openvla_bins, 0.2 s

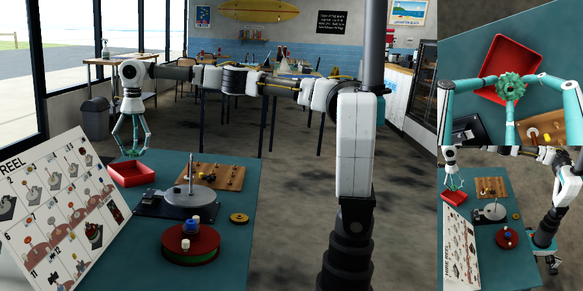R -309 23 1366, -5 96 29, 83 -13 55, 49, tips 0 -31 198, 27 16 199, -27 16 199. Base. Camera 540, 5 -95 -29

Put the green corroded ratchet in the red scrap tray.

128 135 130 127 123 126 50 128 128 128 128 128 128 128 128 128 128 128 128
